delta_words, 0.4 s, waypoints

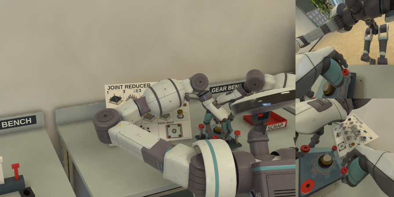R 384 833 1696, -2 100 1, -93 -2 37, 30, tips 17 34 152, 35 83 154, 8 84 153. L 323 834 1539, 1 100 -1, -84 2 54, 30, tips 25 -33 153, 34 -84 155, 8 -82 153. Base. Camera 959, 1 39 92, 100 -2 0

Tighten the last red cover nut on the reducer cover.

R right 1 ccw 25 close 7t505505502i498496501m501495502 L left 2 up 2 ccw 39 close 10t496493500i500507500m501504501 B501500500
